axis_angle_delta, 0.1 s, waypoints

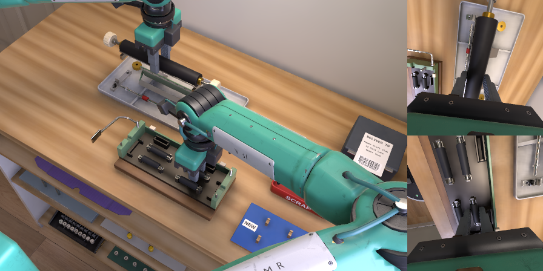R 508 -167 46, 0 1 -100, 100 1 0, 19. L 665 33 133, -1 0 -100, 100 1 -1, 35. Base. Camera 102 -382 812, 52 27 -81, 51 -86 5

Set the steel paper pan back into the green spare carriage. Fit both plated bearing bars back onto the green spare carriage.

right position: 0.1 -1.3 5.6; rotation: -0.07 0.42 0.90 0.5
left position: 0.0 0.0 0.2; rotation: 0.75 0.64 0.14 0.2; gripper: 0.0
base: -0.1 0.0 0.0
